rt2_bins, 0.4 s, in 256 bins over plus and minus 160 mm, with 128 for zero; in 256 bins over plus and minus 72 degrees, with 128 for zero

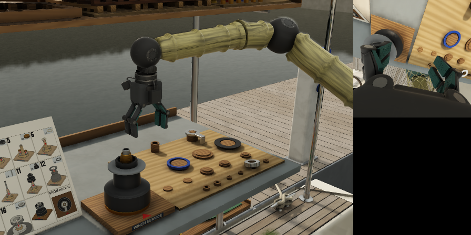R 801 60 225, 0 -1 -100, -38 -92 0, 98. Camera 210 1055 684, 42 -84 -34, -89 -45 1

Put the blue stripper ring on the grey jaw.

0 125 52 71 128 128 128 32
